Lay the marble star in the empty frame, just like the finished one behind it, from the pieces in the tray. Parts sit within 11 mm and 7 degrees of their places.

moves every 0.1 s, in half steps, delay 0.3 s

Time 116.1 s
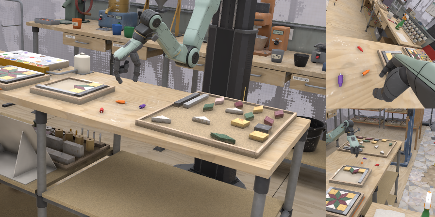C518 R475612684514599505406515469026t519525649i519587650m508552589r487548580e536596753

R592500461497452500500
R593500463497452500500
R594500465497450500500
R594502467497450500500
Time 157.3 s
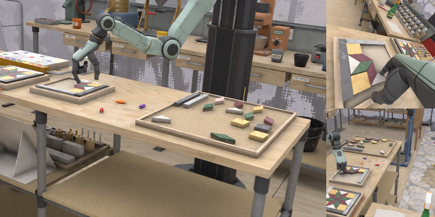C518 R425622716519598505405520476039t520516649i520596650m508553590r487549580e513590763

R500482500
R500490500
R500494500
hold
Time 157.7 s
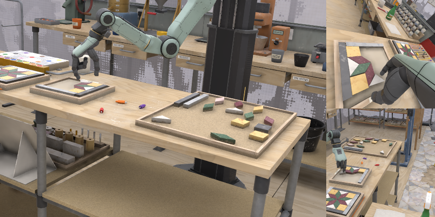C518 R425617716519598505405520476039t520516649i520596650m508553590r487549580e512589762

hold
hold
R520496490498492501500t500503500i500497500
R545492480500484503500t500505500i500495500
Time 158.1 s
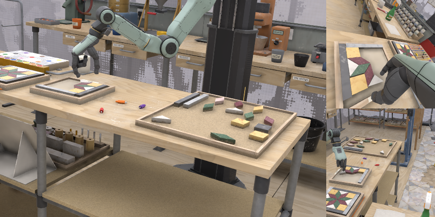C518 R425616716519598505405520476039t520516649i520596650m508553590r487549580e511588762

R569490469500476503500i500495500
R589488461500470503500t500504500i500495500
R600488455498466504500t500504500i500495500
R607490452497462502500
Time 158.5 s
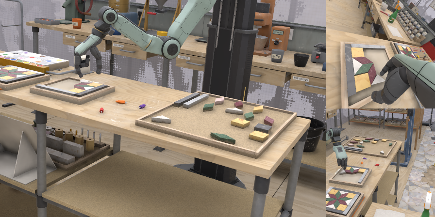C518 R430615714518598506406519470036t520518649i520593650m508553590r487549580e514590762

R611494451498460501500t500501500
R613496450498460501500t501507499i501492499m500500498r500500498
R613498450497460500500t500502500i499499500m501500500r500499500
R611498451497460500500i499501500m500500501
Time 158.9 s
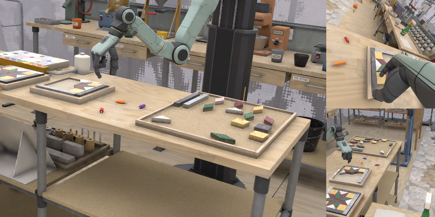C518 R451612704512599508417515447028t519523649i520588650m508553590r487549580e526596762

R611500451497462500500r500500501
R611500451497462500500
R611500451494460499500
R613502450494460499500
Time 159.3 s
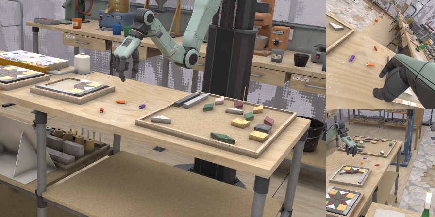C518 R475611694507599510436512424024t520526649i520586650m508552589r487548580e537600763

R613500450496460498500
R611500451496460498500
R611500451494462499500
R611502451494462499500
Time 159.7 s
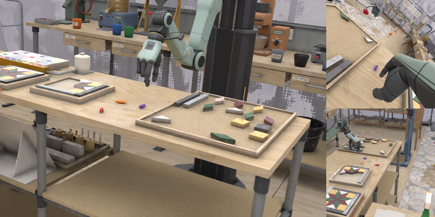C518 R497611684503600509458510410025t520526649i519587650m508552590r487548580e546602764

R611500451496460498500
R611500451496460498500
R610500449495460497500
R610502449495460497500
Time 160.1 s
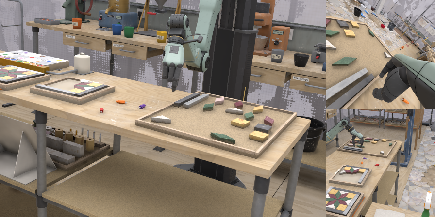C518 R524612672500600506490506401025t520526649i519587650m508552590r487548580e552603762

R611504451495460497500
R611506451495462497500
R609508451495462497500
R607510452495462497500
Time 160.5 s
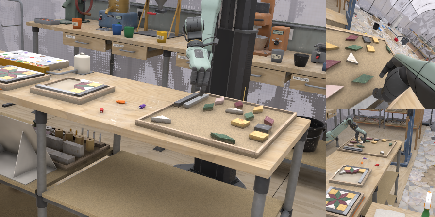C518 R549612661499600504521504402025t520526649i519587650m508552590r487548580e556602757

R598512457496466495500
R584512462498470497500
R571512467496476498500
R557514473496480495500
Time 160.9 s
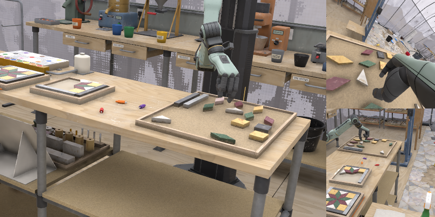C518 R570613652499600501545501411025t520526649i519587650m508552590r487548580e560599749

R542510480498484497500
R530508487499490498500
R517504492499494498500
R508502497
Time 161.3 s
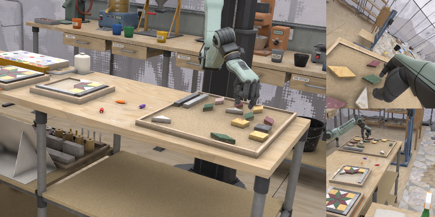C518 R589616643501600499564499423025t520526649i519587650m508552590r487548580e564596742

R502500499499500498500
hold
hold
hold
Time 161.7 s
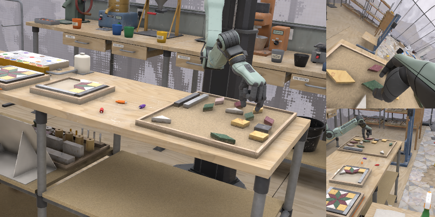C518 R594618641501600498568498427025t520526649i519587650m508552590r487548580e566595740

R498514501
R498528501
R500534500
R499528498499500498500
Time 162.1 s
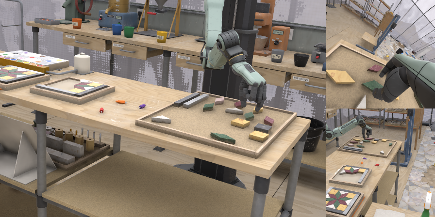C518 R594617641502600498568497427025t520526649i519587650m508552590r487548580e565595740

R500522500
R500514500
R500508500
R498506501
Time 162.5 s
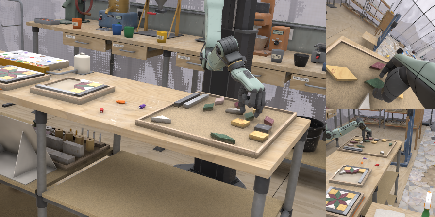C518 R594623641502600498568497427025t520526649i519587650m508552590r487548580e565596742

hold
R501500502
hold
hold
